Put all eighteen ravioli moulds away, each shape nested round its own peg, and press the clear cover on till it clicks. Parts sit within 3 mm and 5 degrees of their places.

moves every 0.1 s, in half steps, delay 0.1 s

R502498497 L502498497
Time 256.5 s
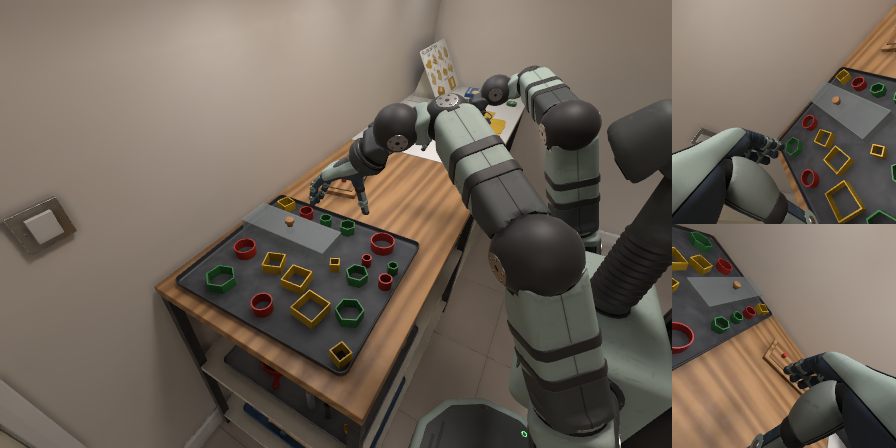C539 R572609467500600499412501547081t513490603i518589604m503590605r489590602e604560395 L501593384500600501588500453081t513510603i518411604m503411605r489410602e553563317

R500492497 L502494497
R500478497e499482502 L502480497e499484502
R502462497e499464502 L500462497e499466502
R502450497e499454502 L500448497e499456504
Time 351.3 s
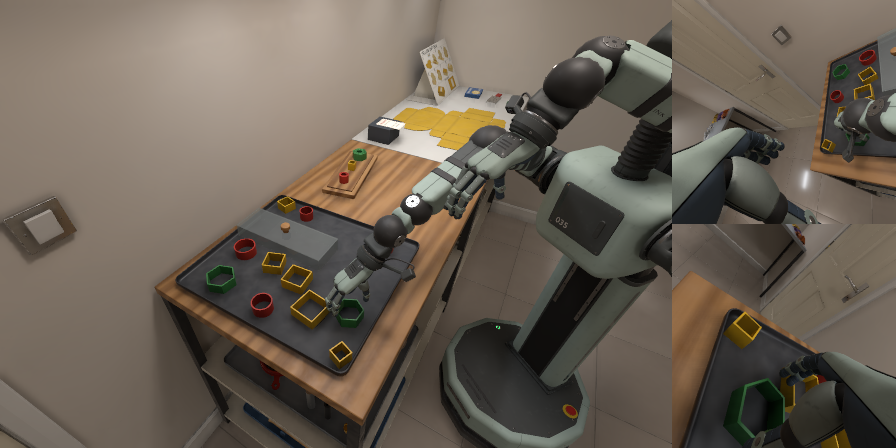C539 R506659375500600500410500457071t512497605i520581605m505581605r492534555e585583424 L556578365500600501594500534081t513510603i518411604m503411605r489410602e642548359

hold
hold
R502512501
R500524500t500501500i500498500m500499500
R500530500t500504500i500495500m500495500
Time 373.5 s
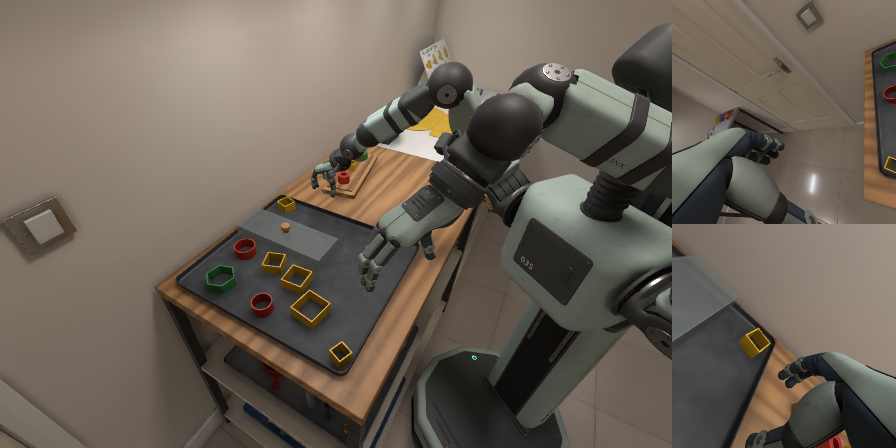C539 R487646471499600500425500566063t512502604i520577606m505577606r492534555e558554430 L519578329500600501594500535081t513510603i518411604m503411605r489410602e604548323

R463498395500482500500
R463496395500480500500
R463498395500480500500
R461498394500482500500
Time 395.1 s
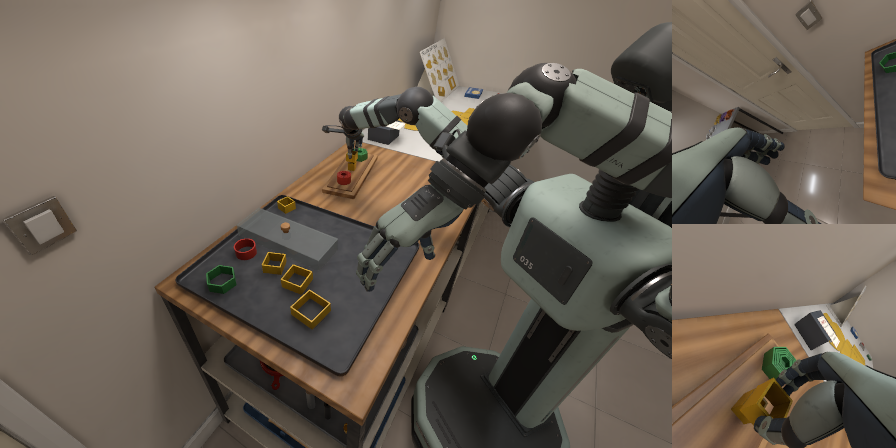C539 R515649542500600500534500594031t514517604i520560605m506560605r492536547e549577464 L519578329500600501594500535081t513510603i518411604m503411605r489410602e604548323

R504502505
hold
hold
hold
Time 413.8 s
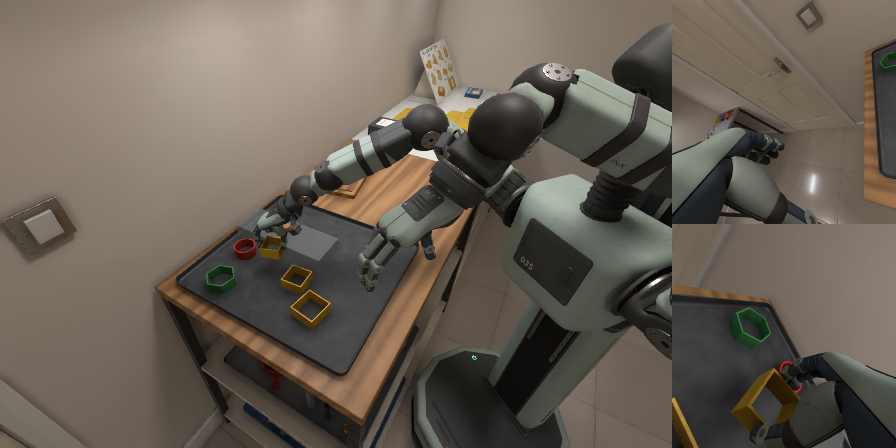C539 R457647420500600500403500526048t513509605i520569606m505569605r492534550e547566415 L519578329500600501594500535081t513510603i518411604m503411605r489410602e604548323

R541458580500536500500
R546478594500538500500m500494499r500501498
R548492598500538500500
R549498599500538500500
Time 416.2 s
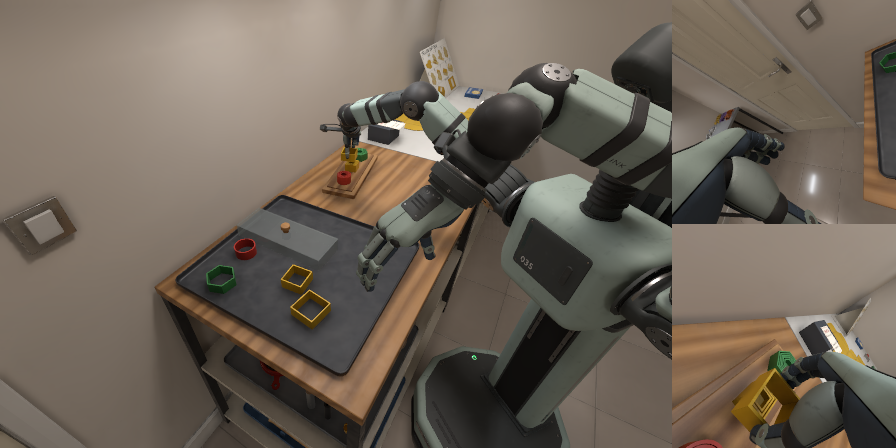C539 R513646539500600500528500596048t513509605i520569605m505569605r491536547e550573462 L519578329500600501594500535081t513510603i518411604m503411605r489410602e604548323

R516532525500514500500
R507520508500506500500
R504506501502502501500
hold
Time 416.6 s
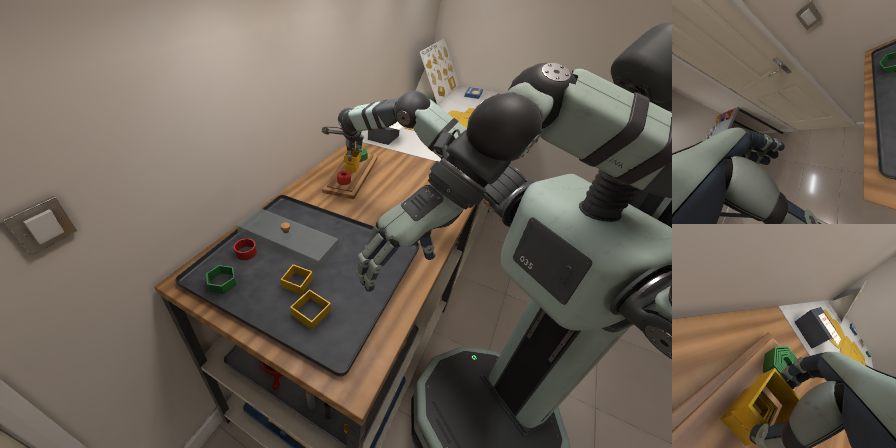C539 R515650543500600500535500594048t513509605i520569605m505569605r491536547e549578465 L518578329500600501594500535081t513510603i518411604m503411605r489410602e604548323

hold
hold
R501498496498498499500
R502498494498498496500
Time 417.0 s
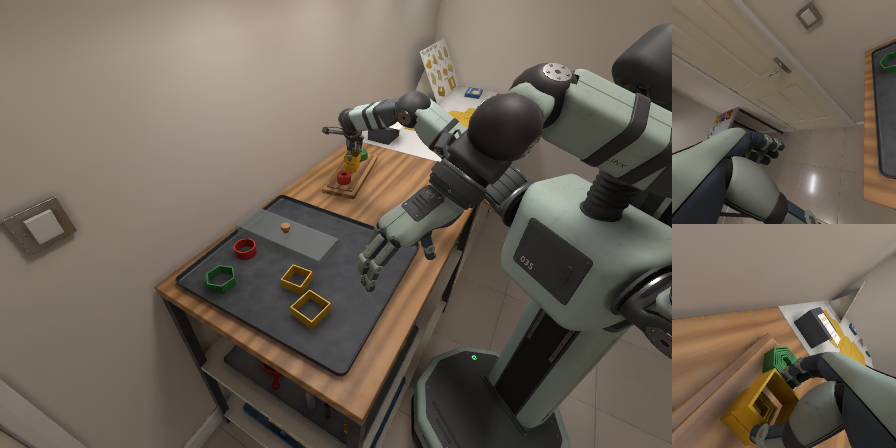C539 R515650543500600500535500594048t513509605i520569605m505569605r491536547e549578465 L519578329500600501594500535081t513510603i518411604m503411605r489410602e604548323

R502500494
R502502497
R503504500
R503508500
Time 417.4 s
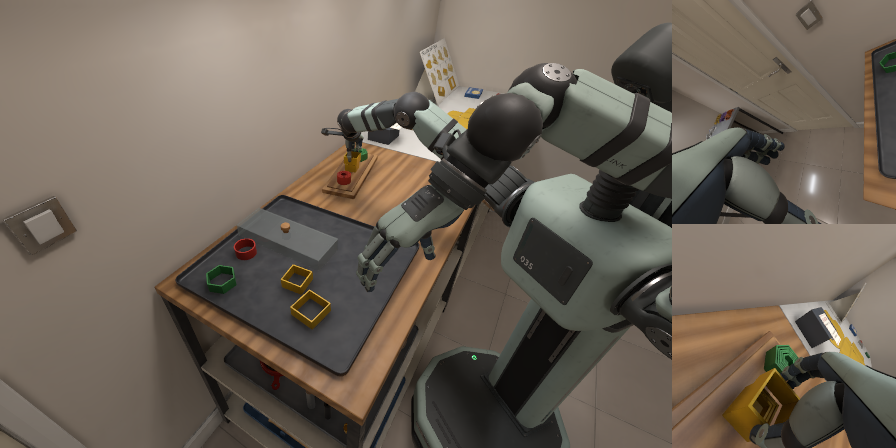C539 R515651542502600499534500594048t513509605i520569605m505569605r491536547e548578464 L519578329500600501594500535081t513510603i518411604m503411605r489410602e604548323

R503510500
R504510498
R504508498
R504508498
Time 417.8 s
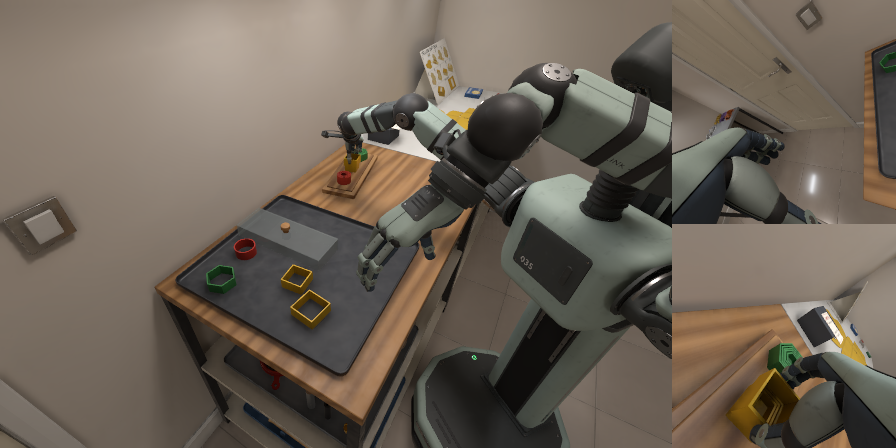C539 R515654542502600499534500594048t513509605i520569605m505569605r491536547e548579465 L519578329500600501594500535081t513510603i518411604m503411605r489410602e604548323

R503510500
R501510498
R501510498
R502508497
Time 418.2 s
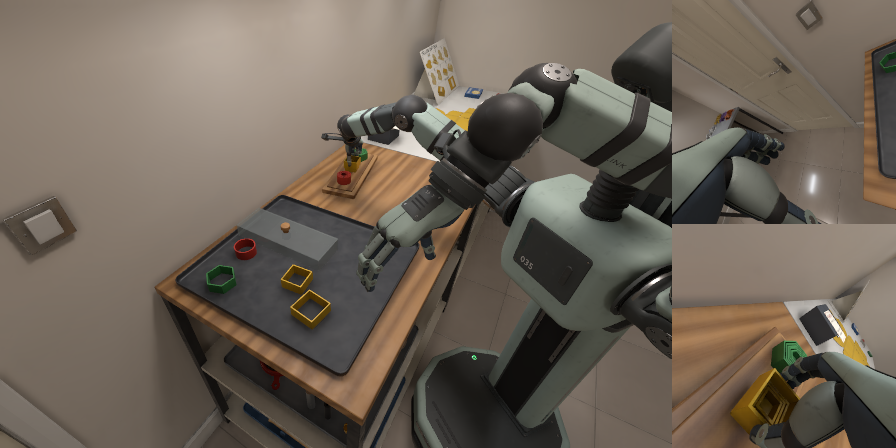C539 R515656542502600499534500594048t513509605i520569605m505569605r491536547e547581465 L519578329500600501594500535081t513510603i518411604m503411605r489410602e604548323

R504508498
R503508500
R503510500
R503510500
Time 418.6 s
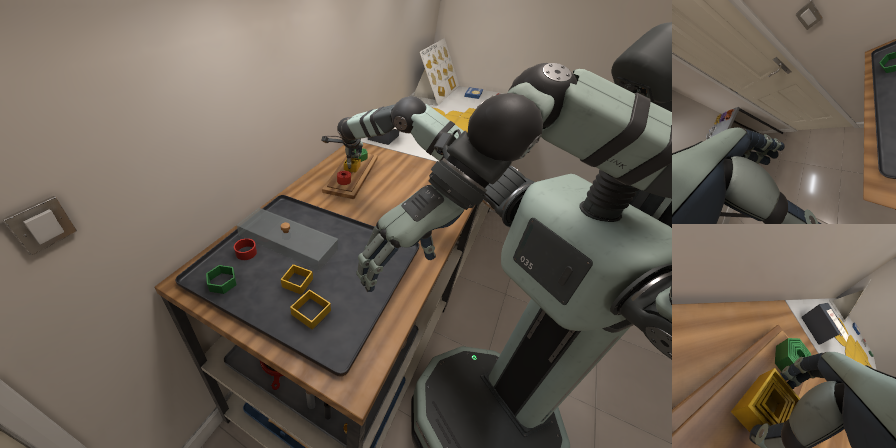C539 R515659542502600499534500594048t513509605i520569605m505569605r491536547e547582466 L519578329500600501594500535081t513510603i518411604m503411605r489410602e604548323

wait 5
R502500497t500506500i500497500m500497500
Rt499500500i500499500m500499500
Rt500499500i500501500m500501500
hold
Rt500499500i500501500m500501500
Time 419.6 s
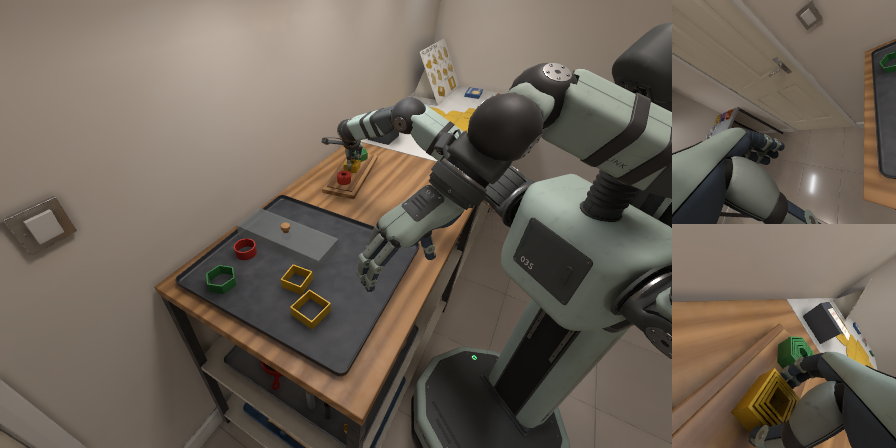C539 R515660542502600499534500594051t513507605i520570605m505571605r491536547e547582466 L519578329500600501594500535081t513510603i518411604m503411605r489410602e604548323

R503496500i500502500m500501500
R503480500t500495500i500505500m500505500
R504460498t500496500r500499504
R502444491500498500500r500499505
R498440480500494500500r500500505
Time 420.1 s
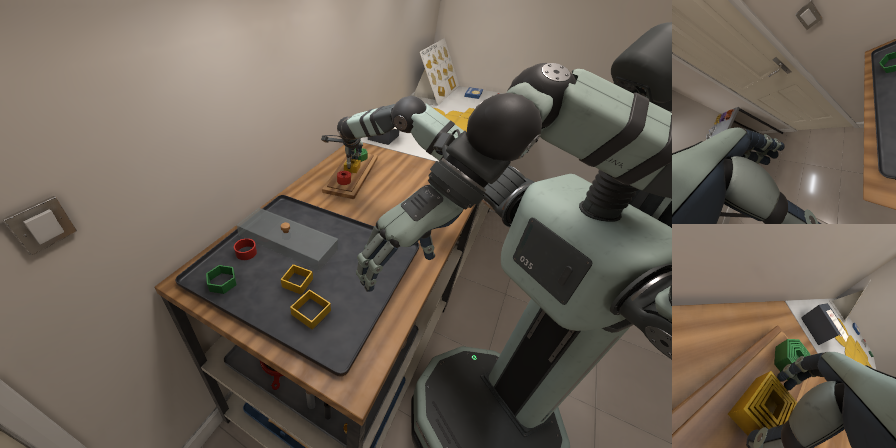C539 R515655542502600499534500594059t513503605i520575605m506575605r491535549e548579465 L518578329500600501594500535081t513510603i518411604m503411605r489410602e604548323

R490454454500486500500t500496500i500504500m500504500r501499505
R482474428500478500500t500494500i500506500m500506500
R474488406502472501500r500499503e509450443
R471494397502470501500t500498500e507454439
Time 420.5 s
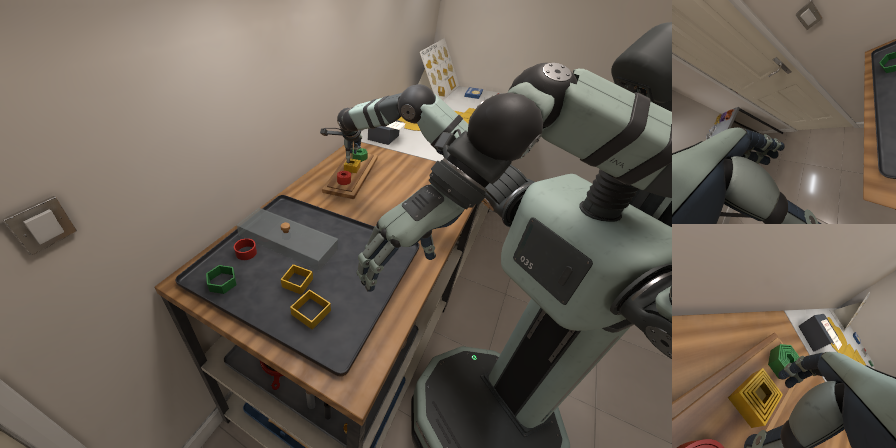C539 R512647531502600499523500597069t512498605i520580605m506580605r492534554e551568456 L519578329500600501594500535081t513510603i518411604m503411605r489410602e604548323

R471496394500470500500r500500501e508460441
R471496394499470502500
R471498394499470502500
R471498394500470500500
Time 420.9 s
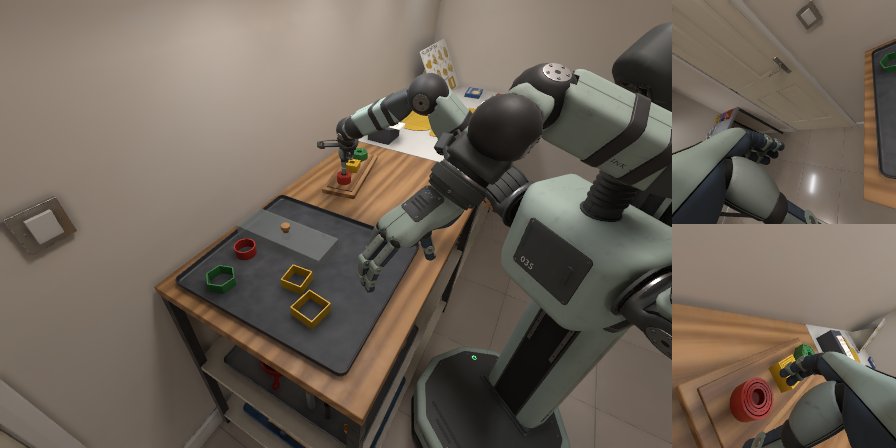C539 R506647512501600500503500600071t512497605i520581605m506581605r492534555e553562447 L519578329500600501594500535081t513510603i518411604m503411605r489410602e604548323

R471498394500470500500
R469498393500470500500
R470498395500470500500
R470498395498470499500
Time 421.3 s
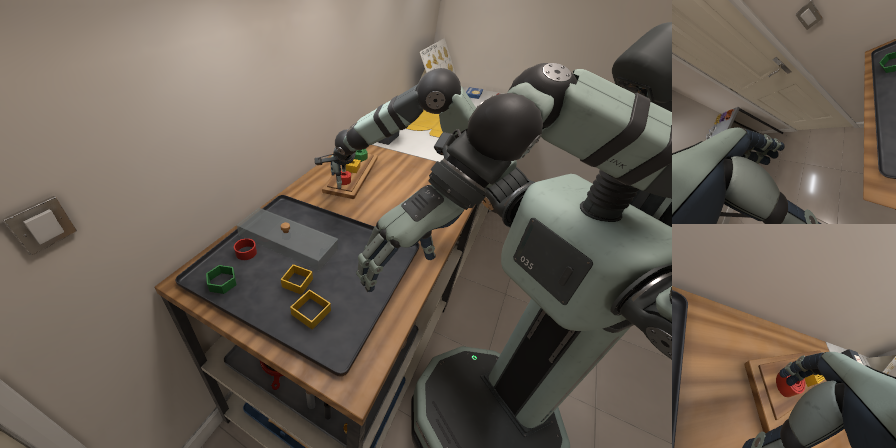C539 R498647487501600501479500598071t512497605i520581605m506581605r492534556e555556433 L519578329500600501594500535081t513510603i518411604m503411605r489410602e604548323

R471498394497470500500
R471498394499470502500
R471498394500468500500
R471498394500468500500
